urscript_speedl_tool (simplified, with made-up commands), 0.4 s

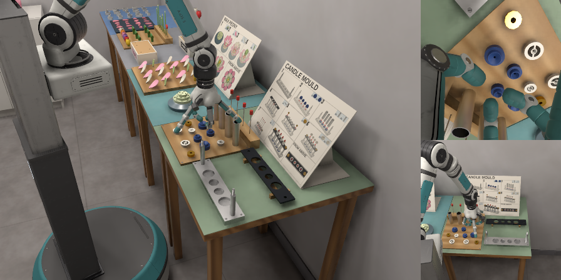R -19 685 1111, 0 100 0, -29 0 96, 28, tips 0 -23 130, 112 -37 130, 13 17 131, -13 17 131, -112 -37 130. Camera 799, 0 56 83, 100 0 0

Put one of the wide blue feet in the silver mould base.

speedl(in_tool([0.000, 0.014, 0.071, 0.00, -0.01, 0.11]), a=5)
rq_move(199)
set_thumb([0.000, 0.000, 0.000])
set_index([0.000, 0.000, 0.000])
set_middle([0.000, 0.000, 0.000])
set_ring([0.000, 0.000, 0.000])
set_little([0.000, 0.000, 0.000])
